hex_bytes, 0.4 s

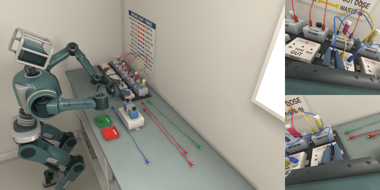R -90 918 1413, 87 36 32, 34 0 -94, 13. L -177 919 1585, 78 36 52, 56 0 -83, 13. Base. Camera 973, 1 55 83, 100 -2 0

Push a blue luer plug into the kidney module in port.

800800800800800800BFC8058067FB7EF80D7F0BFC800800800
